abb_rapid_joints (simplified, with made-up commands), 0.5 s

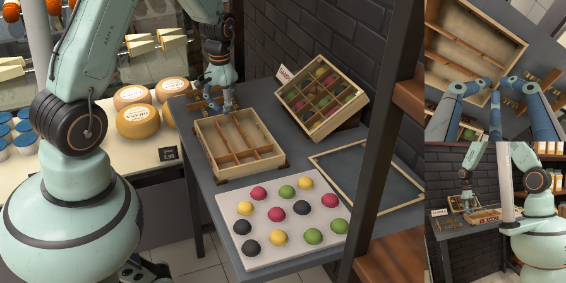R joints -32 24 113 -9 37 -53, 368 235 62, 1 -2 -100, -3 100 -2, 19, tips 0 -18 147, 15 9 147, -15 9 147. Torso joints 282. Base. Camera 106 -757 732, 17 77 -61, 96 -27 -7
MoveAbsJ [-32.2,24.3,113.2,-8.7,36.9,-53.0], v10, fine, tool0;
g_MoveTo 19.2;
Set_thumb [0.0,-17.9,146.5];
Set_index [15.2,8.9,146.5];
Set_middle [-14.8,9.0,146.7];
Set_torso [282.4];
Set_base [0.0,0.0,0.0];

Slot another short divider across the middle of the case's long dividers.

MoveAbsJ [-42.4,31.6,100.6,-8.1,42.6,-44.3], v300, fine, tool0;
g_MoveTo 19.1;
Set_thumb [0.0,-18.2,146.3];
Set_index [15.2,9.2,146.8];
Set_middle [-15.2,9.1,146.8];
Set_base [-0.2,0.1,0.0];
